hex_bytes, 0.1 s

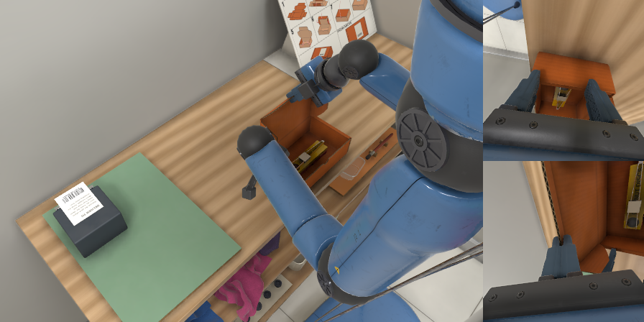R 119 662 739, -44 79 43, 56 62 -55, 3. L 88 816 613, 30 90 31, -72 0 70, 70. Base. Camera 890, -1 78 63, 100 1 0

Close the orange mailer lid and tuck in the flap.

80382A80E99380880FFF6800800800800800800426800800800
